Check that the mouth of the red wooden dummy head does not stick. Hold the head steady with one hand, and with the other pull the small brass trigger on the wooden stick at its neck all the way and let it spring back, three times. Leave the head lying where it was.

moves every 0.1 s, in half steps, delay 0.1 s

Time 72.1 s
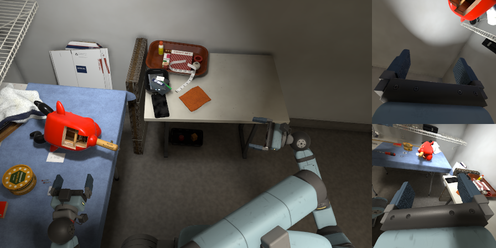C555 R581752422403507522518459590094e664808341 L425755372503507600401514502094e448807246

hold
R500494500 L500494500
R500482500e500482500 L500480500e499482502
R500466500e500464500 L500466500e500464500
R500456500e500456500 L500458500e500456500
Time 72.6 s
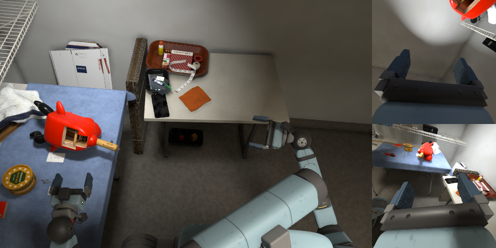C555 R581749422403507522518459590094e664807341 L425751372503507600401514502094e448806246

R500460500e500458500 L500460500e500458500
R500470500e501464496 L500468500e504462498
R500484500e501480496 L500484500e505478496
Re498496499
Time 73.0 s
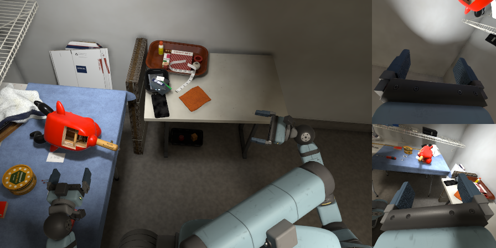C555 R581741422403507522518459590094e664798341 L425744372503507600401514502094e448796246

hold
hold
hold
R479502501502492487500 L491502516500510513460
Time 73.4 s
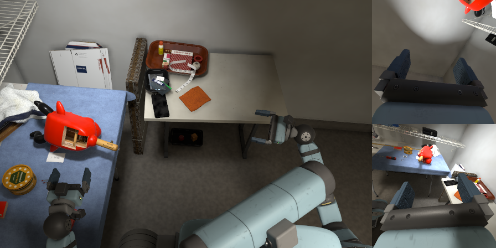C555 R581741422403507522518459590094e664797341 L425744372503507600401514502094e448796246

R455508506505486474500 L480508533503520525460
R439510511505482464500 L470516545505526534460
R432512511507478458500 L468518551504530541462
R432512511508476456500 L469516554503530542500
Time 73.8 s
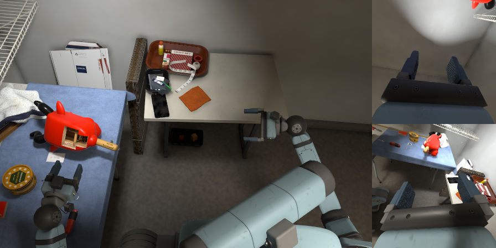C555 R571742423404527512498454589094e663791350 L421746379517507598402493517054e438791248

R430512512507476455500 L466518555503530542500
R429512514507476455500e452432579 L466520552505532544500
R428510513508476456500 L467520553505532544500
R428510513508478456500 L466520555505532544500
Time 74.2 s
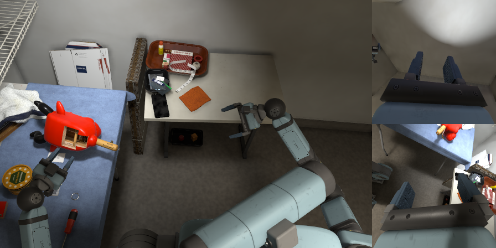C555 R555745426418558497466456583094e656776369 L413750392537513592416462539046e423788260

R429510514508478456500 L464520553505532544500
R435514513505478456500 L464520553503530542500
R442518511507478458500 L462522557503530542500
R445528506506484469500 L461524558505532544500
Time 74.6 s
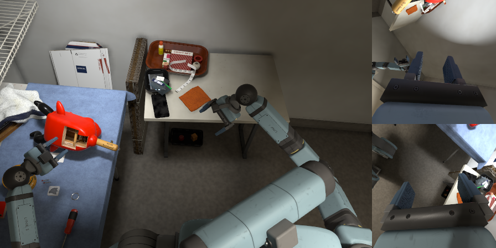C555 R540748429443582489439468572094e642758383 L405755404552526581445437555046e411782276

R449538501503490482500 L462524557505530544500
R463542499503494490500 L465522556505530544500
R478538496502498494500e478512496 L467520553505530544500
R490522497 L472520547503530542500
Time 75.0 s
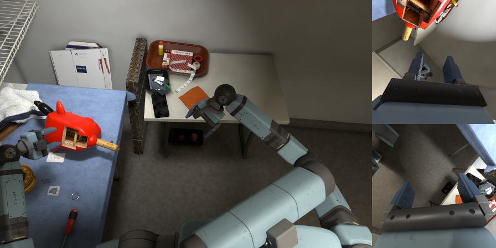C555 R530756429456589487430475566094e631752387 L397760417560542569483423562046e400772292

L476522545503530542500
R500500500 L485528549503524532500
L494536554501514521500
L510536546502508514500
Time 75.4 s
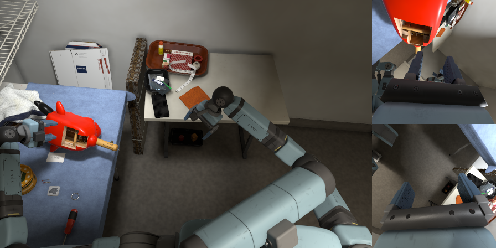C555 R529758429456589488430475567094e629753386 L393766427559557557517422560046e393760305

L521530531501506508500
L518516516499502504500
L506504505
hold
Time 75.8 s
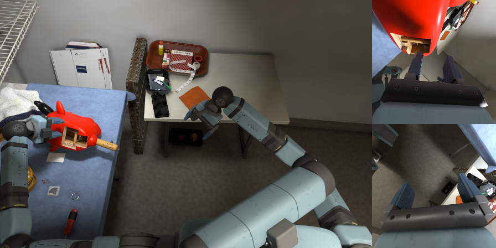C555 R529758429456589488430475567094e629753386 L395771433558560555524423559046e394760312

hold
L510514513503500500500
L523528525
L530536533503502500500
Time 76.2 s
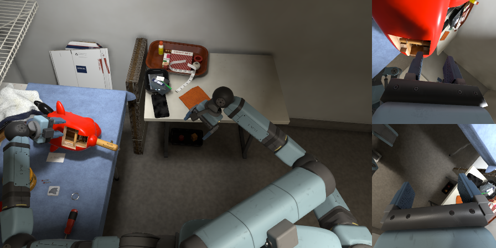C555 R529758429456589488430475567094e629754386 L397773435558560556523422558046e394761313

R500500500 L532536534
L528530529
L521522521
L516516515
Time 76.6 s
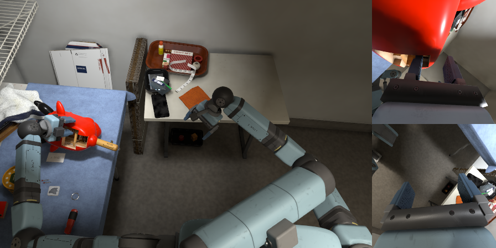C555 R529758429456589488430475567094e629754386 L403780441558559556524422557046e398765318

L513512510
L506506505
hold
L500500500
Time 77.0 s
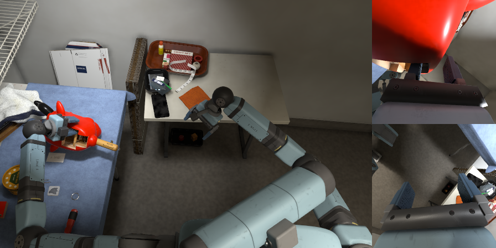C555 R529758429456589488430475567094e629754386 L406783443558559556524422557046e400767320

L500500500500500500460
L500500500500500500460
L500500500500500500460
L500500500500500500460
L500500500500500500477
L500498500
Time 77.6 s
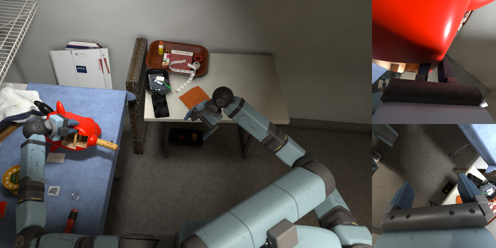C555 R529758429456589488430475567094e629754386 L406783443558559556524422557022e400767320

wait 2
L500488500
L500476500
L500464500
L500458500
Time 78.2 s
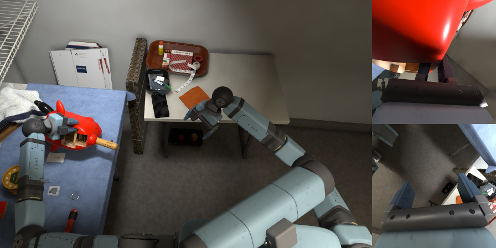C555 R529759429456589488430475567094e629754386 L406780444558559555523422558022e399766321

L500456497
L500464497
L498478499503500502500
hold
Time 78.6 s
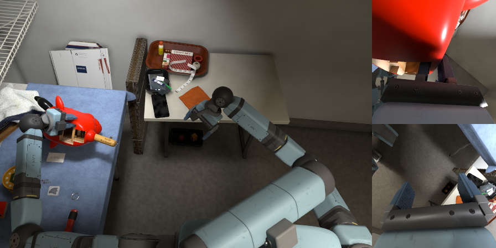C555 R529758429456589488430475567094e629753386 L406773443558559556523422558022e397763321

hold
hold
L521486499503502502500
L546476500503504502500
L563468500503506502500
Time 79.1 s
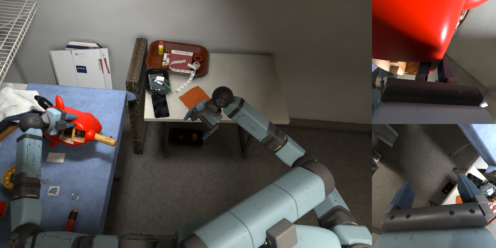C555 R529759429456589488430475567094e629754386 L407772444558559556524422558022e397763321

L571466499503508502500
L577472498503508502500e507508510
L580476501503508502500
L580482501503508502500
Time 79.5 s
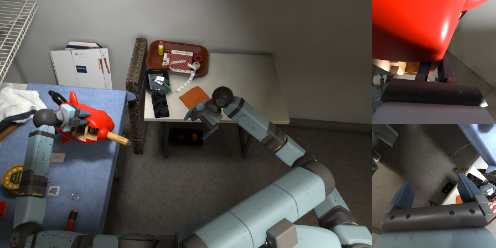C555 R529758429456589488430475567094e629753386 L422766444561559553528422556022e398763322

L580486501505510504500
L581488499505510504500
R498502499 L581490499502510504500
R492516497500498500500 L581492499502510504500
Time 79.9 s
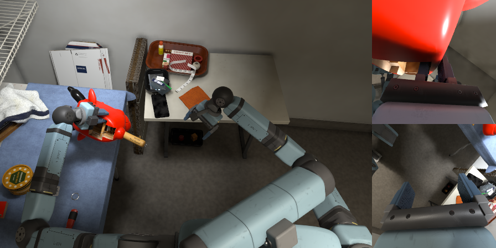C555 R529758429456589488430475567094e629753386 L441764444563560550532422553022e400765326

R485530493 L581496499503508502500
R480542493 L581496499503508502500e525522527
R478548493 L578494499503508502500e527520531
R478548493 L570496500503508502500
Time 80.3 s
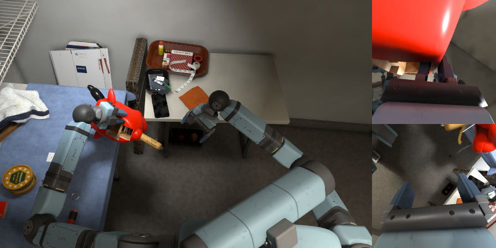C555 R526765428457589487429475566094e628756385 L459764444565561545537422551022e404768332

R479542491 L561496499502508501500
R482534494 L550496498502506501500
R486526495 L538494499503504502500
R494516495 L521496499
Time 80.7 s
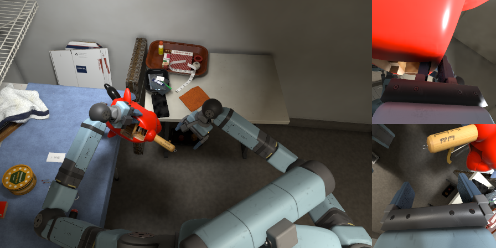C555 R521774427457589487429475566094e625760383 L473764444567561542540422549022e409771337

R498504499
hold
hold
hold
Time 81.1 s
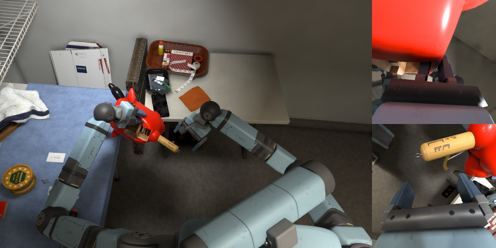C555 R520776427457589487429475566094e624760383 L475764444567561541541423548022e410771338

hold
R501498498
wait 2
R494518495
R486536492497502500500
R479548491
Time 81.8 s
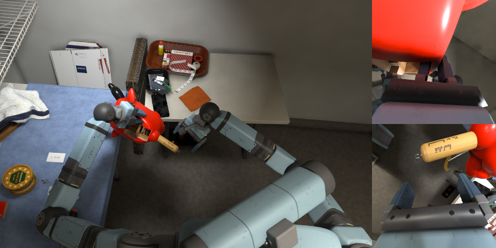C555 R519779426456589487429475566094e624761383 L475764444567561541541423548022e410771338

R476550492e479524484
R479542491
R485530493
R491522496
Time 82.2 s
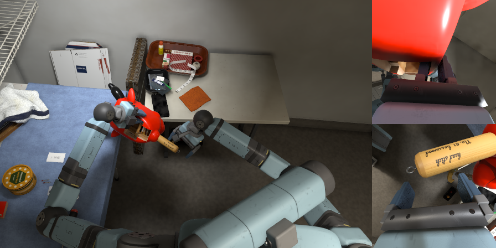C555 R515789424456589486430476567094e620765380 L475764444567561541541423548022e410771338

R494518495
R495508496
hold
R500498500
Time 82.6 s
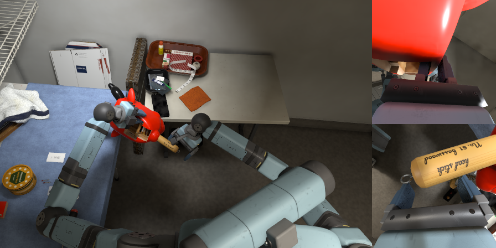C555 R513792424456589486430476567094e618767379 L475764444567561541541423548022e410771338

hold
R501498498
R509498492
R519500485
R523498483
R522498484
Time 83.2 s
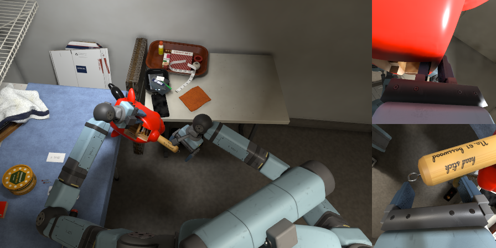C555 R515792422456589487430476567094e621768379 L475764444567561541541423548022e410771338

R518500486
R516500489
L497494500504498501500
hold
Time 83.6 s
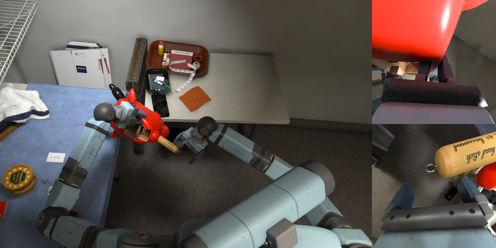C555 R519792420456589487430476567094e626769378 L476764444568561540541423548022e410771339

hold
R487502508
R472502517
R469500517
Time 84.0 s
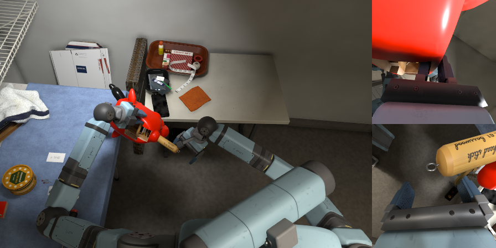C555 R518792420456589487430476567094e624769378 L475764444568561541541423548022e410771338

R476500515
R487500508
hold
R500498500
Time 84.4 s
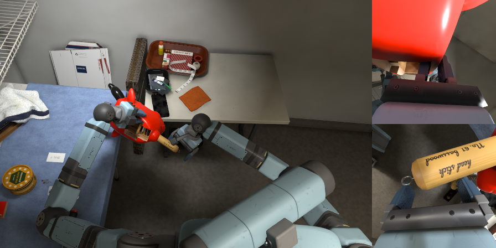C555 R513792423456589486430476567094e619766379 L475764444567561542541422548022e410771338

hold
R501498498
R510498493
R518498486
R522498484e522516491
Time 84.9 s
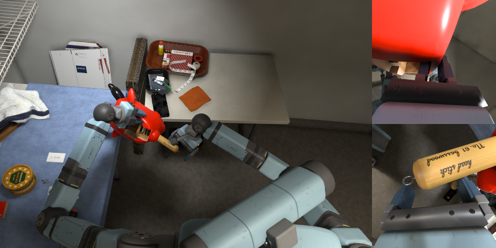C555 R514792423456589486430476567094e620767379 L475764444567561542541422548022e410771338

R522496484
R517498488
R514500491
hold
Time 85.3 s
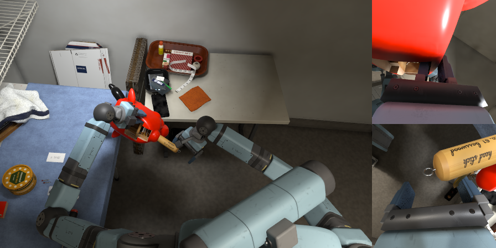C555 R518792420456589487430476567094e624769378 L476764444568561541540422548022e410771338

L496494502
hold
hold
R487500508
R475500516
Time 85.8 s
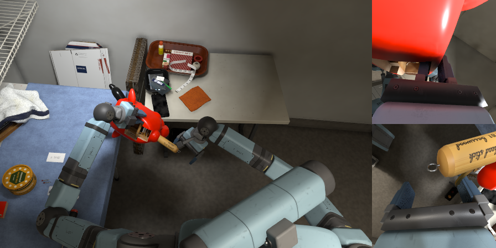C555 R519792420456589487430476567094e625770378 L476764444568561541541422548022e410771338

R469500517
R475500513
R488500506
R496498502
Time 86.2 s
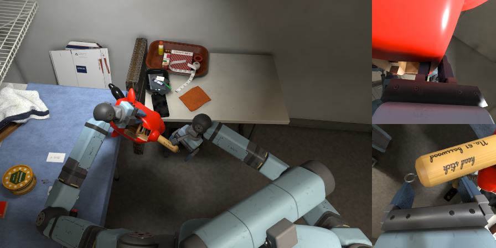C555 R514792423456589486430476567094e619767379 L475764444567561542541422548022e410771338

R500498500
hold
hold
R509498492
R518498486
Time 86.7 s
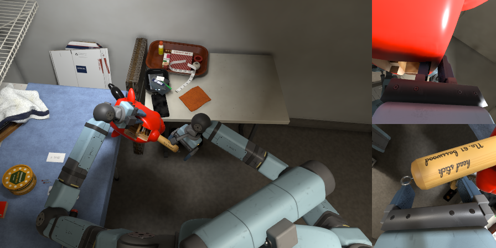C555 R513792424456589486430476567094e618767379 L475764444567561542541422548022e410771338

R523498483
R525498484
R518500486
R513500490
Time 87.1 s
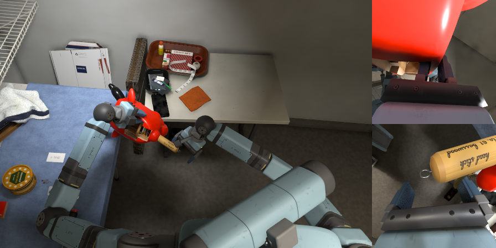C555 R518792420456589487430476567094e624769378 L475764444568561541540422548022e410771338

R508500493
hold
hold
R488502509
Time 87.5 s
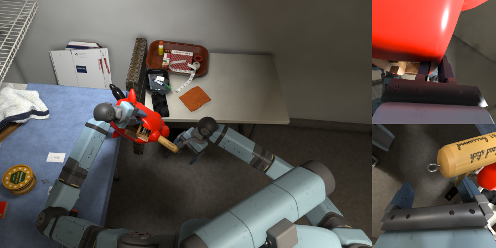C555 R519792419456589487430476567094e626769378 L476764444568561540541422548022e410771338

R474502518
R469500517
R476500515
R487500510
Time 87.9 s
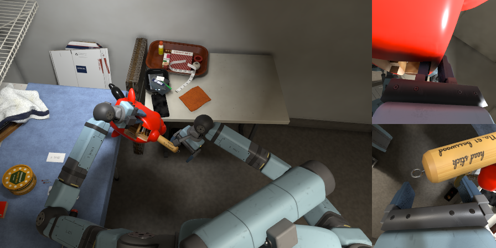C555 R515792422456589486430476567094e621767379 L475764444568561541541422548022e410771338

hold
hold
hold
R509478502
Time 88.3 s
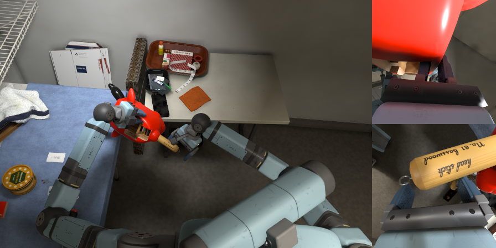C555 R513792424456589486430476567094e619766379 L475764444567561542541422548022e410771338

R519458505e512492507
R528444509
R533436510 L496496499
R533430510 L476496499503498502500
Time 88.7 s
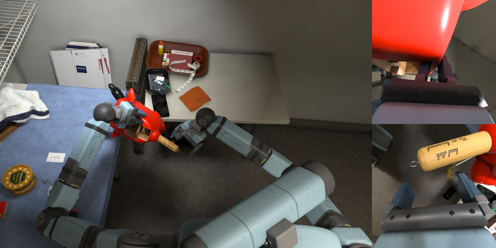C555 R518783425456589487430476567094e621764381 L475764444567561542541422548022e410771338

R530432507 L451496498503494502500
R525432507 L430498497503492502500
R522436504e509476512 L420500497503490500500
R516446505e504482508 L414498497504488501500
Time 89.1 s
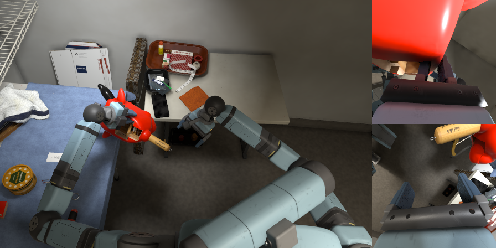C555 R524768427456589487430476567094e626758384 L463764444565561545539422549022e406769334

R513458502 L414498497503488502500
R507476500 L414498497503490502500e482488471
L413500499503490502500
L413500499503490502500
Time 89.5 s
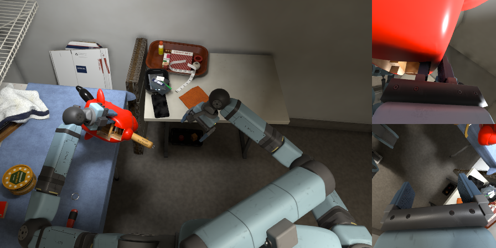C555 R526760428456589486430476567094e627754386 L444765444561560551535422551022e401766326

L413498499503488502500
L414498497503488502500
L414500497502488501500
L411504498503488502500
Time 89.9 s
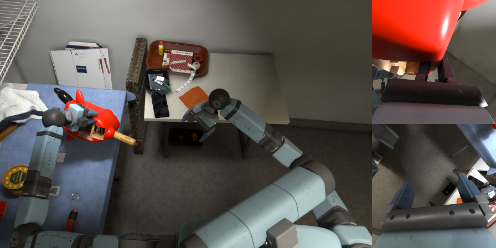C555 R526761428456589486430476567094e627754386 L425766444556560556530421554022e397762321

L417512497503486502500
L430528497503490502500
L447546497e510520497
L470552500
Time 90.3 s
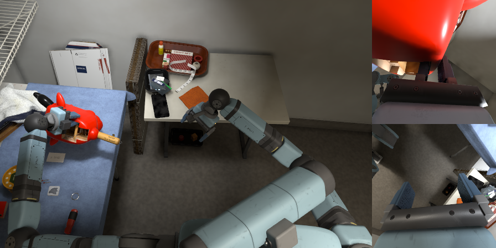C555 R526761428456589486430476567094e627755386 L408771443552560561527421555022e396761317

L490548500
L501534498
L502522497
L501514498
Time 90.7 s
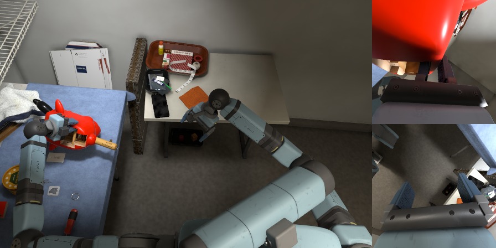C555 R526761428456589486430476567094e627755386 L405781443552560561526421555022e398766317

L500510500
L500504500
hold
hold
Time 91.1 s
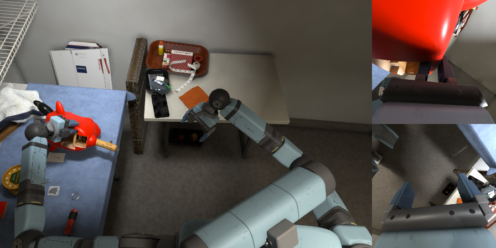C555 R526760428456589487430476567094e627754386 L405783443551560561527421555022e399767317

L500500500
hold
hold
hold
R499500502
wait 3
L502504501498500499524
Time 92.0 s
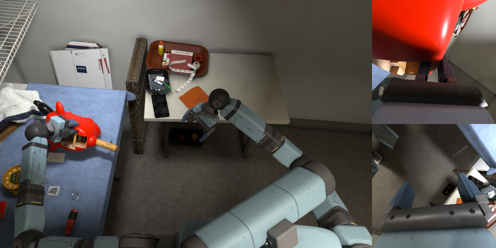C555 R526761428456589486430476567094e627754386 L405783443551560561527421555022e399767317

hold
hold
hold
hold
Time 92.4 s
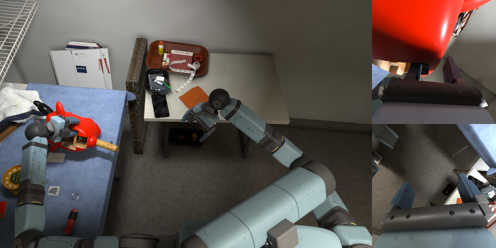C555 R526761428456589487430476567094e627754386 L405783443552560561526421556045e399767317

hold
L495494494
L483480479
L471466468
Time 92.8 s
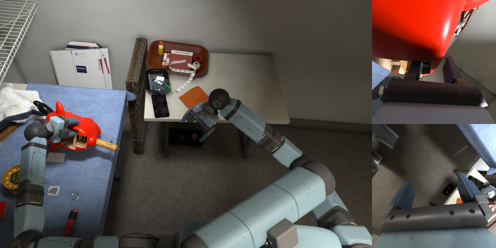C555 R526761428456589486430476567094e627754386 L404783442552560561526421556046e399767317

L464458458
L463450457500500500540
L464446458500500500540
L471442465500500500540
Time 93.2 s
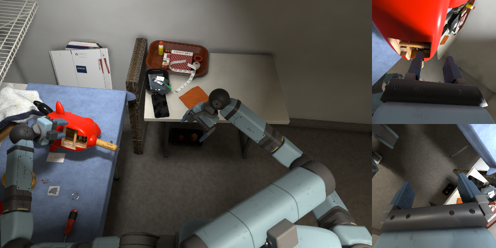C555 R526761428456589486430476567094e627754386 L397772433551560561526421556046e394761309

L478438473500500500540
L483444479500500500525
L487452485
L490468490
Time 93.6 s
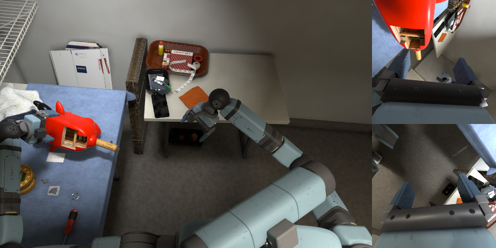C555 R526761428456589486430476567094e627754386 L392760427551560561527421556094e391755304

hold
L500498500
hold
L500500500
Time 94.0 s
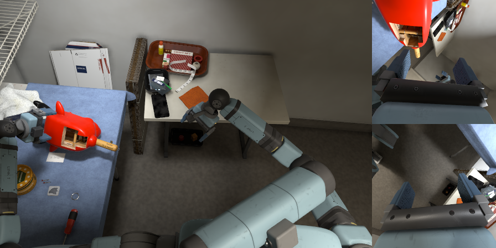C555 R526761428456589486430476567094e627754386 L391757426551560561526421556094e390753304

hold
hold
hold
hold
